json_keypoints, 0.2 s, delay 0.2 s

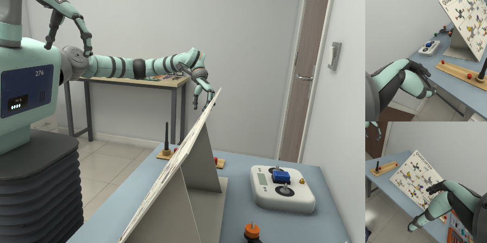R 357 -112 357, -8 0 -100, 100 0 -8, 81, tips 13 -10 103, 18 89 104, 3 90 105. L 576 302 140, -16 -34 -93, -91 41 1, 28, tips 12 -19 104, 20 -59 105, 5 -60 105. Base. Camera 750 -627 402, -24 92 -32, 96 26 4
{"right": {"points": [367.0, -111.9, 476.9, 306.8, -111.9, 361.6, 407.1, -111.8, 353.1], "thumb": [12.6, -10.4, 103.3], "index": [17.8, 89.0, 104.3], "middle": [3.4, 89.6, 105.3]}, "left": {"points": [595.3, 342.3, 250.9, 554.4, 311.4, 139.7, 598.1, 291.6, 139.5], "thumb": [12.5, -19.0, 104.0], "index": [20.0, -59.5, 105.1], "middle": [5.2, -59.7, 105.1]}, "base": [0.0, 0.0, 0.000]}

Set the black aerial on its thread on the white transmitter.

{"right": {"points": [367.9, -112.1, 476.6, 307.6, -112.0, 361.3, 407.8, -111.9, 352.7]}, "left": {"points": [591.1, 334.7, 251.7, 550.0, 303.8, 140.6, 594.0, 284.0, 140.4], "thumb": [12.6, -18.7, 104.0], "index": [20.4, -59.2, 105.4], "middle": [5.2, -59.3, 105.2]}, "base": [-0.1, 0.0, 0.000]}
